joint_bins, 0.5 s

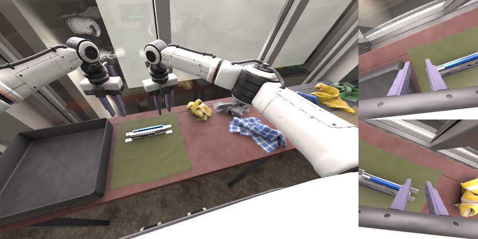R joints 84 8 -79 59 80 -95 37, 566 -51 872, 0 0 -100, 23 -97 0, 36. L joints 88 22 -84 64 87 -94 29, 579 155 890, -1 0 -100, -22 -98 1, 38. Torso joints 312. Base. Head -14 49. Camera 146 -19 1278, 64 -16 -75, -25 -97 0

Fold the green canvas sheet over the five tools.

124 115 128 88 122 138 135 73 117 108 126 94 120 140 145 76 128 128 128 128 128 128
